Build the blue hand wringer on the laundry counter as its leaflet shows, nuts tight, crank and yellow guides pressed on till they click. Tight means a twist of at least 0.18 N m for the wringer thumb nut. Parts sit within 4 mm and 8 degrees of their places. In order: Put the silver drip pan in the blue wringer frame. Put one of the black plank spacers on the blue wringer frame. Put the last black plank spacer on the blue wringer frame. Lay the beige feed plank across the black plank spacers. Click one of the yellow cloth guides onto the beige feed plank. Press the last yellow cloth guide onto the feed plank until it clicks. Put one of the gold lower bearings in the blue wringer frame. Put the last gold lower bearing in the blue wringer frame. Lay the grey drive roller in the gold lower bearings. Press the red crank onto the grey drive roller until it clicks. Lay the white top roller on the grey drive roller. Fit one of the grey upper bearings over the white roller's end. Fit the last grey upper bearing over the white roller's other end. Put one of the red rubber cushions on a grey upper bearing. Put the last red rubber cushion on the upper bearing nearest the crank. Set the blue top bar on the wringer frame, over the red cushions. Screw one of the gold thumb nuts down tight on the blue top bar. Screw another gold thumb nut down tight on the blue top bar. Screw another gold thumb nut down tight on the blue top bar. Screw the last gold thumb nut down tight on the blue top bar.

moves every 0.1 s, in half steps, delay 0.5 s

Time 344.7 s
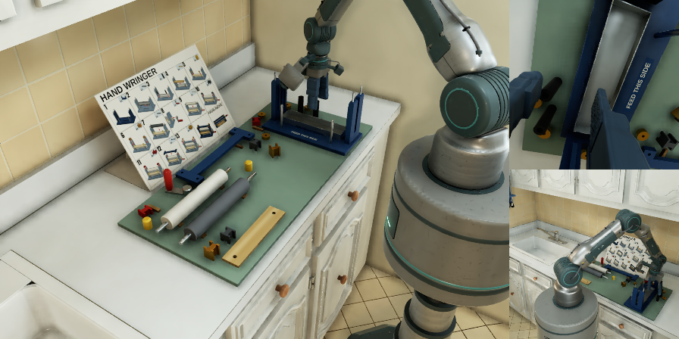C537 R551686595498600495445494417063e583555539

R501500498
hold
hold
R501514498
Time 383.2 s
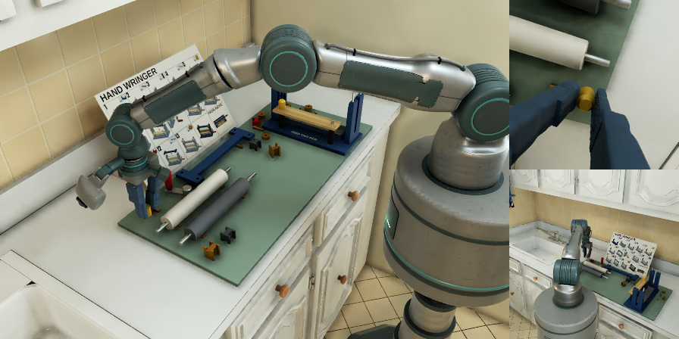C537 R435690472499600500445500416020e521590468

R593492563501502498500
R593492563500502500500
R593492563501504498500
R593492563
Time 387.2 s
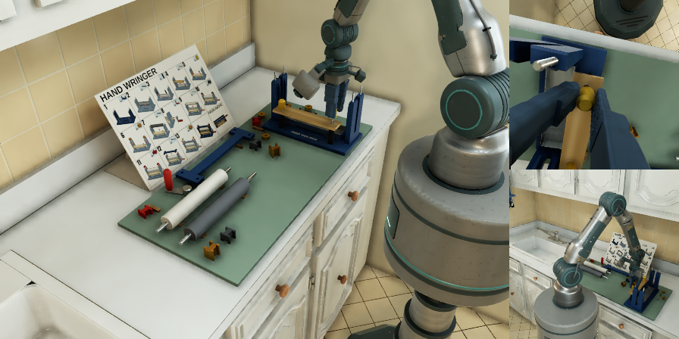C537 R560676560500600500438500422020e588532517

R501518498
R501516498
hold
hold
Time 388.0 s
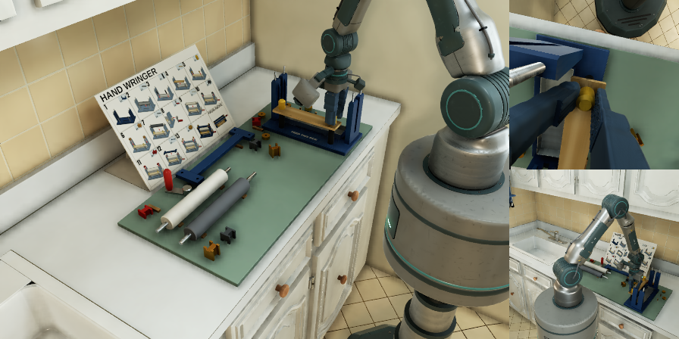C537 R561682560500600501437500422020e585536521

hold
R502500497500500500500
hold
hold
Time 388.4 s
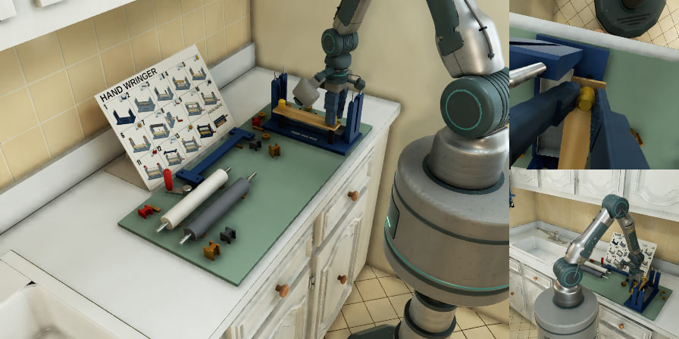C537 R561682561499600500438499422020e586536521

hold
hold
hold
hold
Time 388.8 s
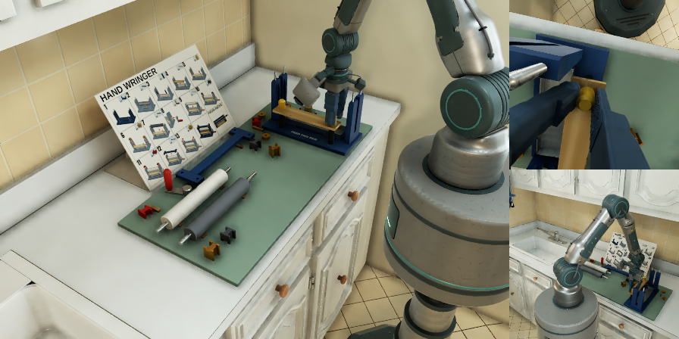C537 R561682561499600500438499422020e586536521

hold
R501500498500500500510
R501500498500500500509
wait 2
R501494498
R498474496501500498500
R489458492501502498509
R462466487500510500500
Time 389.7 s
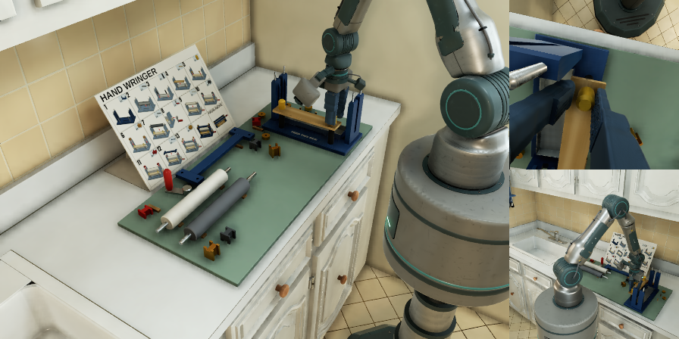C537 R561682560499600499438499422029e586536521

R436484483500518500500
R415496480500522500500
R404498479500524500500
R400498477500526500500
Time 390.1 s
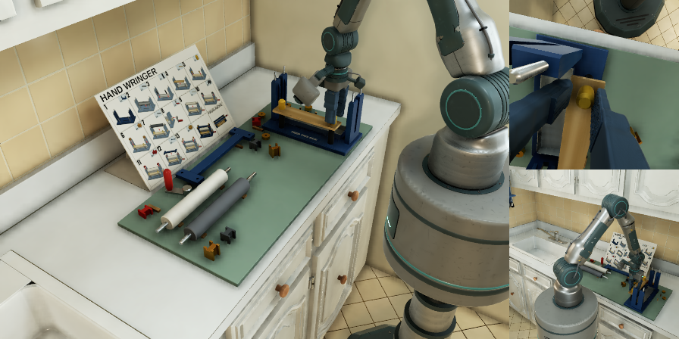C537 R560679560499600500438499422029e587533517

R400500477499526502500
R402510478499526502500
R411526480499526502500
R429550483500524503500
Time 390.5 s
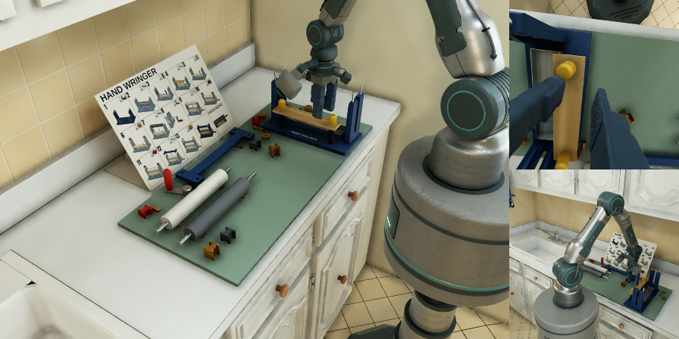C537 R545675557500600500427500431038e579535514

R449562488500522503500
R475556494500518503500
R492538497502510501500
R501518498502504501500
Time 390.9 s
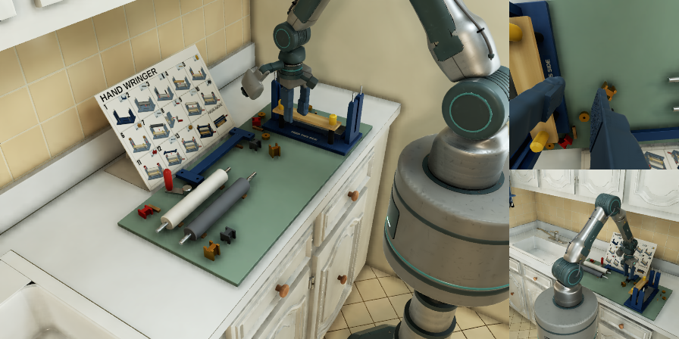C537 R524676553501600500415501447038e567541512

hold
hold
hold
R503518500499500502500
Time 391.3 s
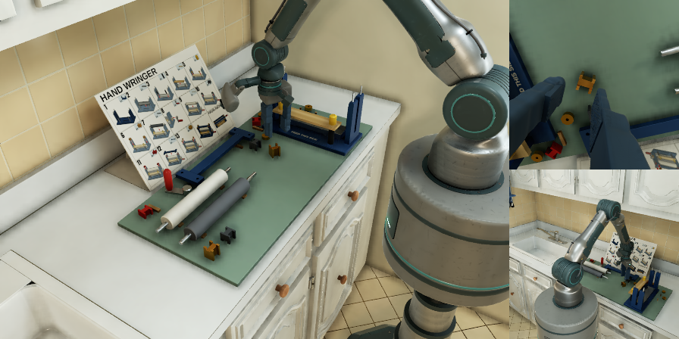C537 R514688551501600500408501460038e559549514

R503536500
R503546500
R503542500
R503534500
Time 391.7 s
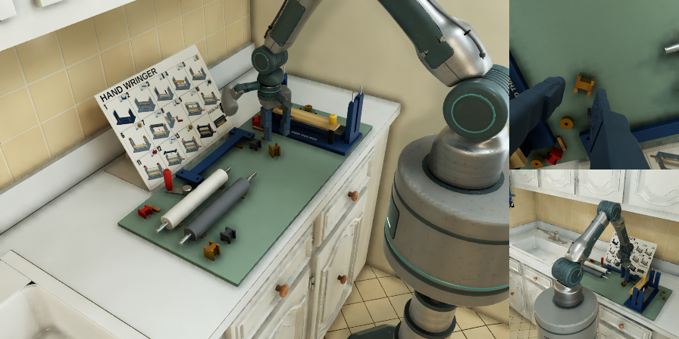C537 R514689550501600500408501461038e559549514

R504522501
hold
R504502498
hold
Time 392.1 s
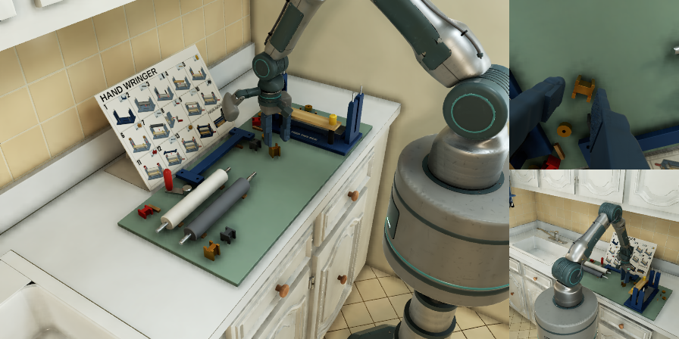C537 R514696551500600499408500461038e556555517

R501500498500500500478
R501500498
hold
hold
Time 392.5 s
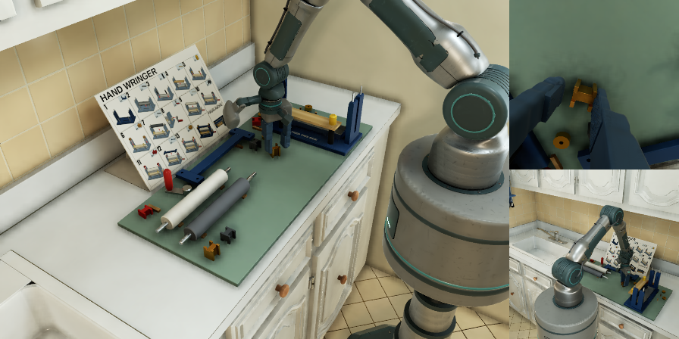C537 R515700551500600499408500461038e555557518

hold
hold
hold
hold
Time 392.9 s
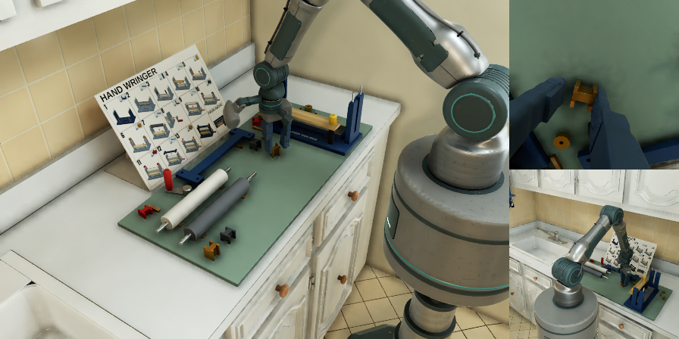C537 R515700551500600499408500461027e555557518

R501474498
R503444500500504500500
R509418504500514500500
R517408515500526500500
R530412530500530500500
R547424544498532499500
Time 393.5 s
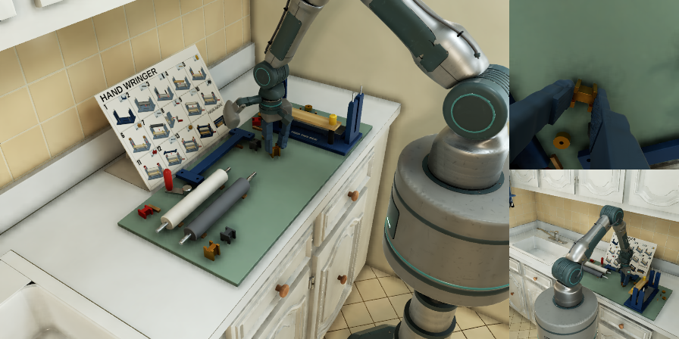C537 R515700551500600499408500461027e555557518

R559438558498532499500
R561446566501532498500
R554450572501532498500
R543448576501532498500
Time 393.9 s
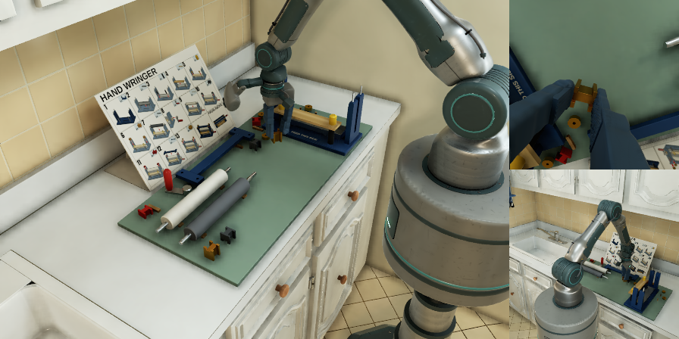C537 R517682553499600500403499474027e565544514

R530446581501532498500
R513446584501532498500
R490446585501530498500
R472450583502530501500
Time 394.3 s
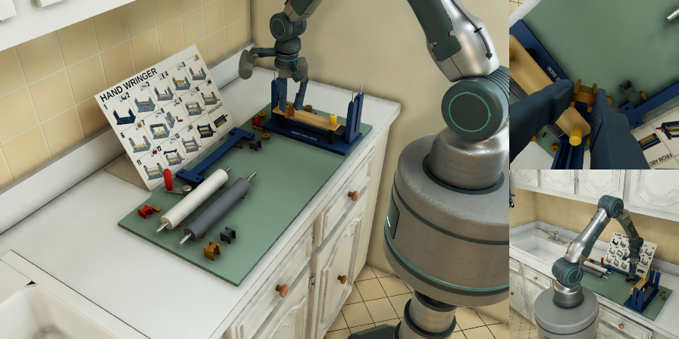C537 R528671564500600499400499495027e573539516

R458458581502532501500
R456470577502532501500
R458504568503530500500
R466534554502526501500
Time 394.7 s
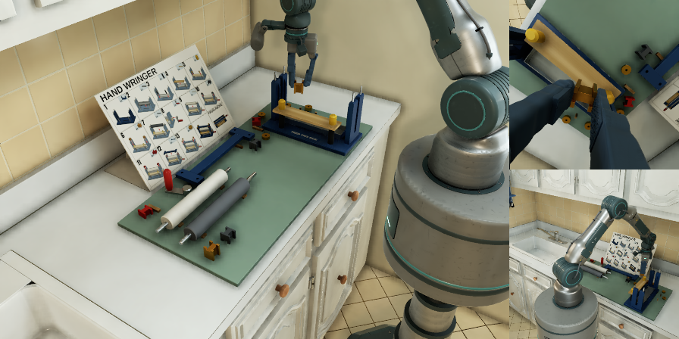C537 R534658584500600499402501522027e579541523

R480546530502520501500
R495536511502514501500
R501520498
hold
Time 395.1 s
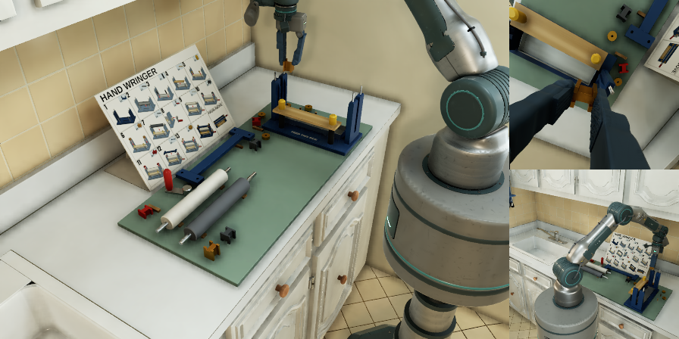C537 R525650602500600499410501544027e574552532

hold
hold
hold
R502508497
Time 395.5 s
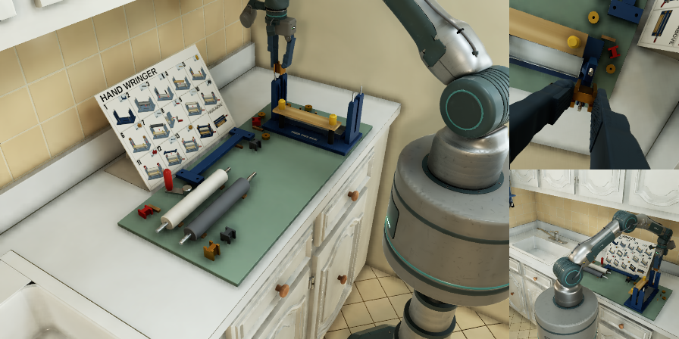C537 R521658608500600499417501556027e571560536

R502516497500500500508
R502518497
R502518497
R502526497502500501500
R502534497
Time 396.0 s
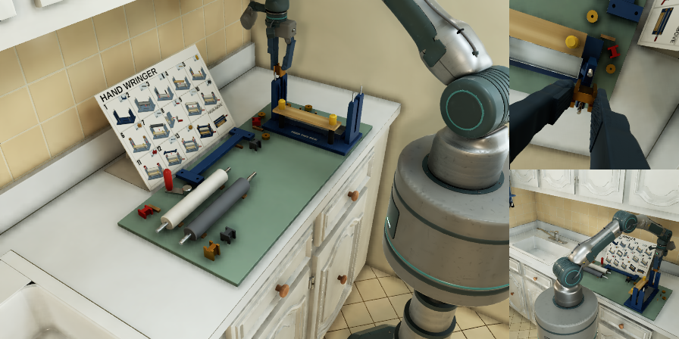C537 R521659608500600499417500556027e571560536

R502534497
R502532497
R502526497
R502522497
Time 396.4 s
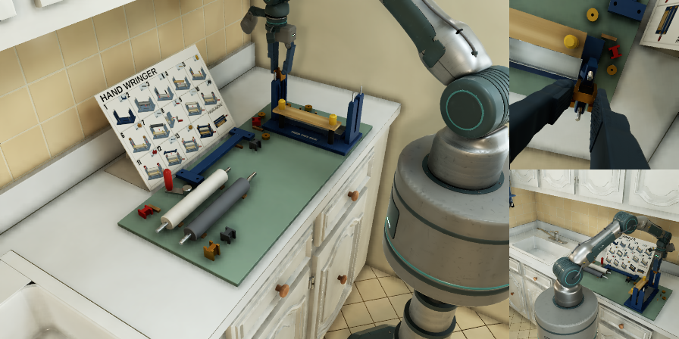C537 R521664608500600499417500556027e570562537

R502518497
R502518497
R502524497
R502530497
